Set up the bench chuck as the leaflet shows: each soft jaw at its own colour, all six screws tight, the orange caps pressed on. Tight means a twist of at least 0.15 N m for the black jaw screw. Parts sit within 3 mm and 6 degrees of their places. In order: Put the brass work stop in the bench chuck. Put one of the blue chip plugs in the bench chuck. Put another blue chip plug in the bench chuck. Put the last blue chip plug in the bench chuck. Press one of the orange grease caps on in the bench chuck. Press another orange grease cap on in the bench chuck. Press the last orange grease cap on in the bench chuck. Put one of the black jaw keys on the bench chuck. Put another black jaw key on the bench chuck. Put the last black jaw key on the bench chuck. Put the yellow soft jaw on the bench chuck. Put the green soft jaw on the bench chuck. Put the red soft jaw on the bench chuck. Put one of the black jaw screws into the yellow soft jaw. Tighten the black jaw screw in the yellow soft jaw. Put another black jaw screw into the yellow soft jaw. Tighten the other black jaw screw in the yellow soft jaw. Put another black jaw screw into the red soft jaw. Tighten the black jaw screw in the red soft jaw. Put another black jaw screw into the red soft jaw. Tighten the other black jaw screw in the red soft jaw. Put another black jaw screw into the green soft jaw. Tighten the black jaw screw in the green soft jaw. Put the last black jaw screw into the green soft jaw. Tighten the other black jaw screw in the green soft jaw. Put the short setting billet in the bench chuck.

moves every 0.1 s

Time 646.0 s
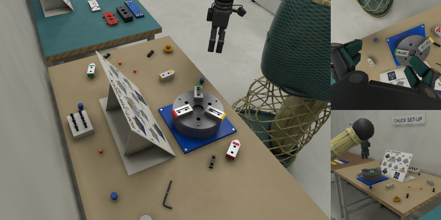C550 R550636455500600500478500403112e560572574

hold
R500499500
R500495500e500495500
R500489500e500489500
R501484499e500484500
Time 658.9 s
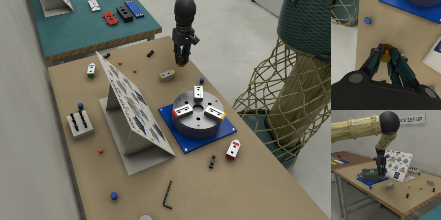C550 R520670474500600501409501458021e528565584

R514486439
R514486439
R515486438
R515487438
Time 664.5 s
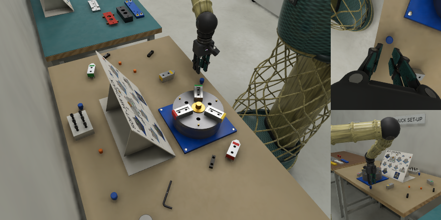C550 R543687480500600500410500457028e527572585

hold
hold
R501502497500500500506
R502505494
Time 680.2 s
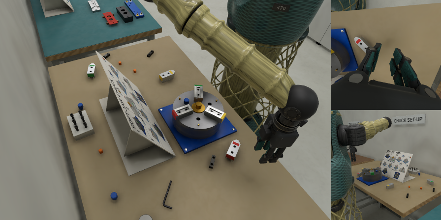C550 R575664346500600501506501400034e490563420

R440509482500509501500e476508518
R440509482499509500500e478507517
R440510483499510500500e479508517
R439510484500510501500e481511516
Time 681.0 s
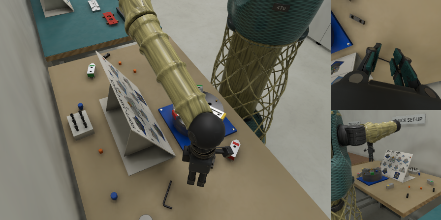C550 R520673333501600501478501402034e473572435

R438509491500510501500
R438509493499510501500
R438510496499509500500
R438509499500509500500
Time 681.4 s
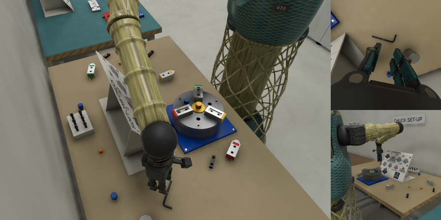C550 R492677330501600500464501407034e468576440

R437509502500509501500
R439510503499509501500
R440511504499510501500
R445512504500509501500
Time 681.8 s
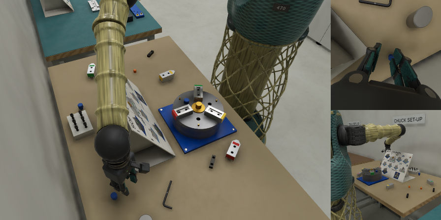C550 R464682331501600500451501413034e465581444

R455512503500507501500
R471512502500505501500
R485509500499504501500
R495505500
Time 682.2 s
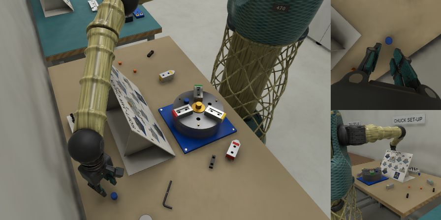C550 R449687333501600500443501418034e465586444

hold
R501499500
hold
hold
R502499499
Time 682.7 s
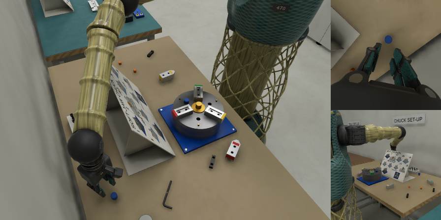C550 R449688333500600500443500418034e465586444

R503499498
hold
R502499499
hold
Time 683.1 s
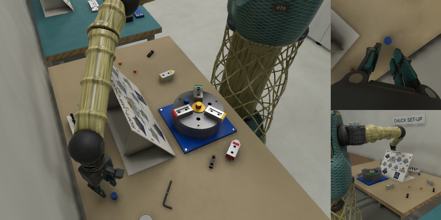C550 R450687332500600500443500418034e465586443

hold
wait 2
Re503490496
R500500501e506481491
R500499501
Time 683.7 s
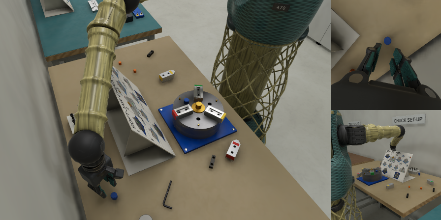C550 R450688332500600500443500418034e467582442

Re509482490
Re512477486
Re517468482
R501497499500500500500e515476485
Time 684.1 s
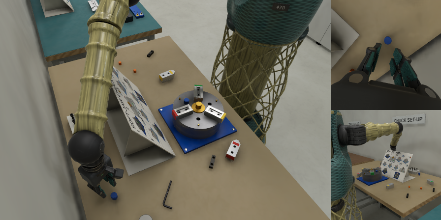C550 R449688332500600499443500418034e471574437

Re513484487
Re513484489
R499500501e514486487
Re515487487
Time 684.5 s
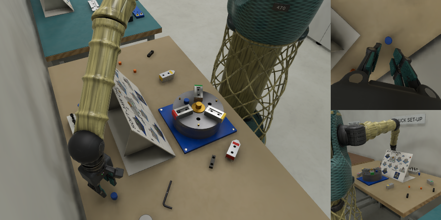C550 R449688332501600500443500418034e477567432

Re515488487
R502499500e515490487
Re511493491
R500500500
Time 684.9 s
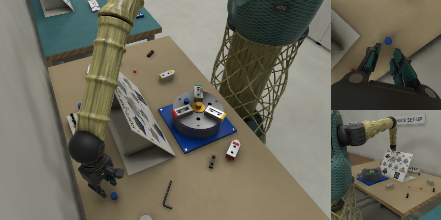C550 R450687332500600500443500418034e482563427

hold
hold
hold
R501496501500504500500
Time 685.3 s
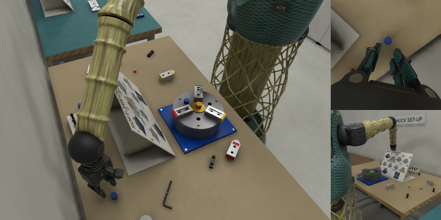C550 R450687332500600500443500418034e483563427

R502493501501509500500e498497503
R503490503501516500500e493496507
R504491506500522500500e490493510
R506497507500524500500e493493509
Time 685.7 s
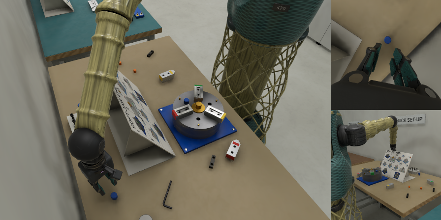C550 R451684333500600500425500433034e480560430

R506505507501523500500e494502505
R505508504501518500500e496505503
R502507501500512500500e499504500
R501504501e501501499
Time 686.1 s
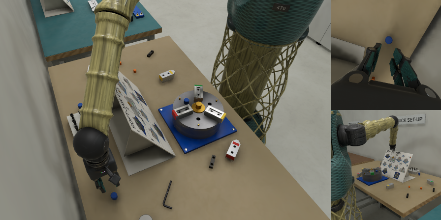C550 R452687335500600501410501456034e479561431

hold
hold
hold
R503504496
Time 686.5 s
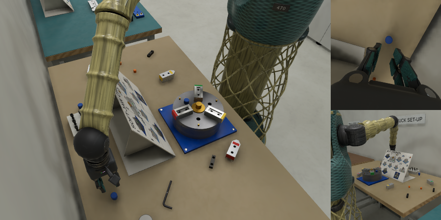C550 R452687335500600501410501457034e479561431

R504510492
R505518491
R504522493
R502521497
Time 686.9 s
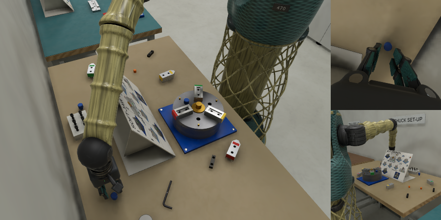C550 R454694332501600501410501457034e481569427

R501515499
R501507500
R502502500
hold
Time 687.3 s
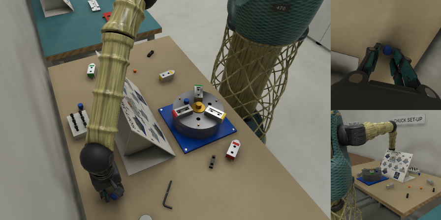C550 R454699332500600501410501457034e482572426

hold
hold
hold
R499499501
R498499502
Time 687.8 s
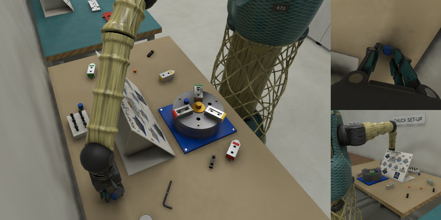C550 R454699332500600501410501457034e482572427

hold
hold
hold
R502499500
R502499499
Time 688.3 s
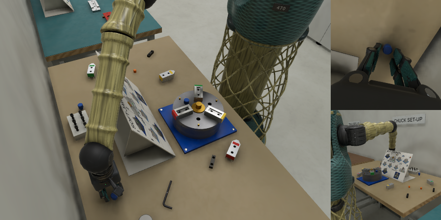C550 R454699332500600501410501457034e481572427

hold
hold
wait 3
R502499500
hold
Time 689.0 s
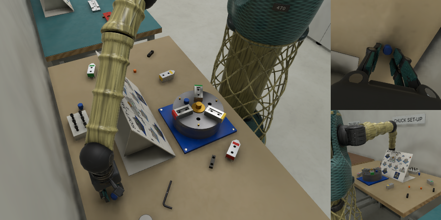C550 R454699332500600501410501457034e481572427

hold
hold
R501499500500501500465
hold
hold
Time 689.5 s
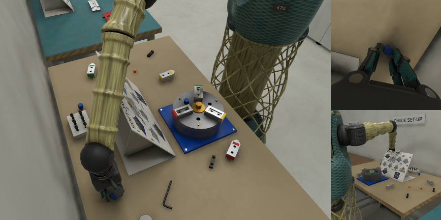C550 R454698332500600501409501458021e482572427

hold
hold
hold
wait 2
R501491500
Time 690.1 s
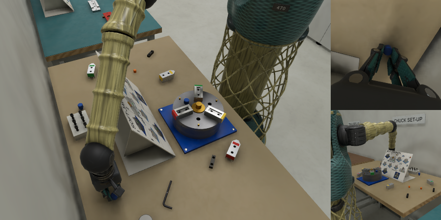C550 R454698332500600501409501458020e482572427

R504482500
R518473499500503501500e505471500
R534469498500507500500e511462498
R551471496500511500500e519461491
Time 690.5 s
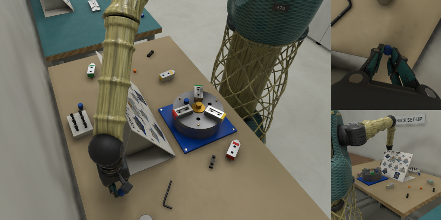C550 R464687331500600499406500465020e483560427

R562479496501515500500e523466490
R566485496501517500500e521474491
R566488497501517500500
R566488504500517499500
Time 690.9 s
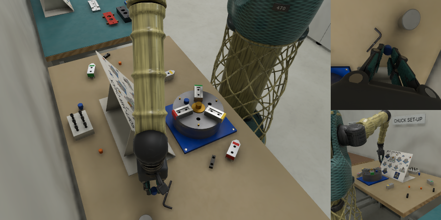C550 R493680329499600500401499489020e494547422

R565488513500517499500
R560486525500517499500e522464500
R556485535501517500500e520462505
R548486545501517500500e522458508
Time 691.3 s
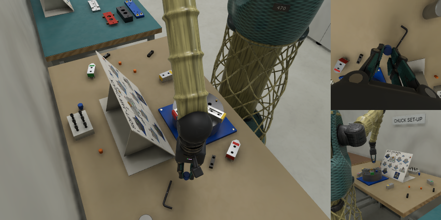C550 R519675341499600500401499516020e505530422

R541487552501517499500e526455510
R534486557501517499500
R528486560501517500500e520459517
R523487563501517500500e516463519
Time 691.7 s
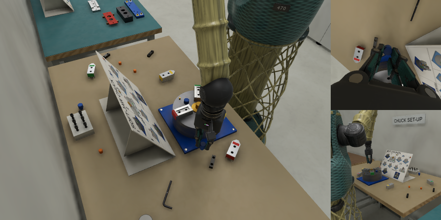C550 R534669367499600499409500541020e517510427

R520488564501517499500e522463518
R518488564501517499500e529464516
R519488564501517500500e526468517
R519490565501517500500
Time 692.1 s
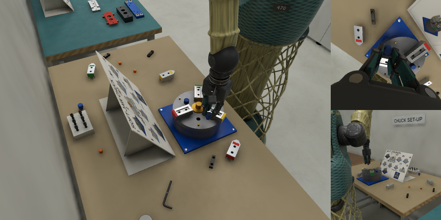C550 R542664395500600499423500563020e529494434

R517494565502517500500e533477511
R516502558502516500500e535487502
R514509548501514500500
R510514530501510500500
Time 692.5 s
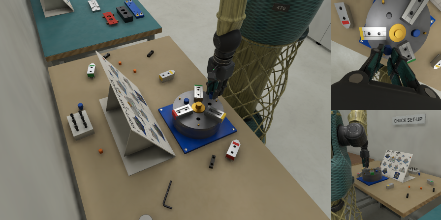C550 R549665418499600500439500579020e546488435

R505515514501506500500
R501510505500503500500
hold
R500500500
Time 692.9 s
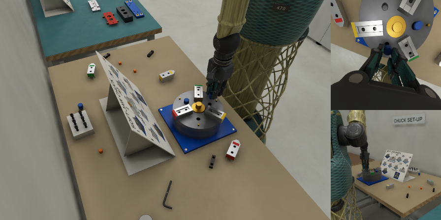C550 R549669420500600500443500582020e551491431

hold
hold
hold
hold
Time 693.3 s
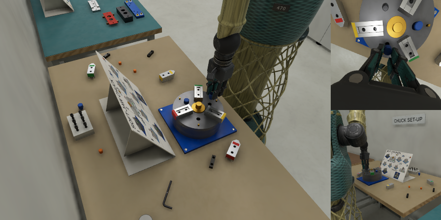C550 R549669420499600500443500582020e551491431

R499500500
hold
hold
hold
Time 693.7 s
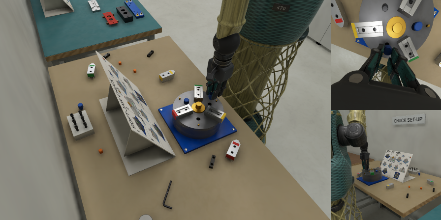C550 R549669420499600500443500582020e551491431

R501507501
R501514501
R501518500
R501518500
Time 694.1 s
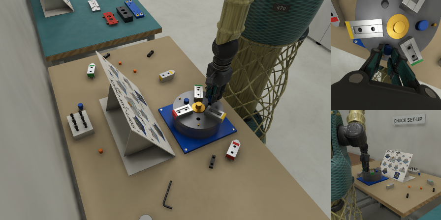C550 R549675420500600500443500582020e554496426

R500515501
R500510500
R500507500
R500506500
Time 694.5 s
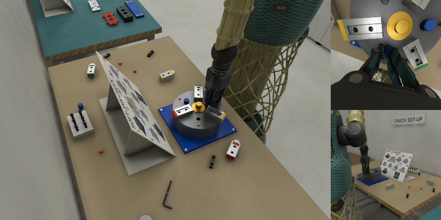C550 R549680420499600500443500582020e556501421

R500503500
R500501501
hold
hold
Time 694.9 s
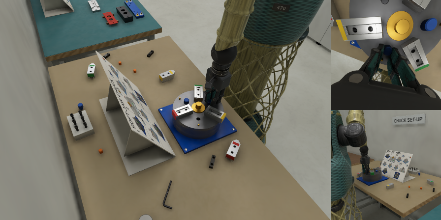C550 R549680420499600500442500582020e557502420

R500501500500500499515
R500501500500500499513
hold
hold
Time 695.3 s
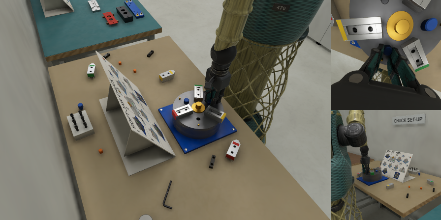C550 R549680420500600499442501582020e556502421

hold
hold
hold
hold
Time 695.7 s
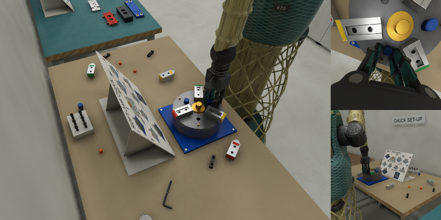C550 R549680420500600500443500582033e556502420

hold
hold
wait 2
R501499501
hold
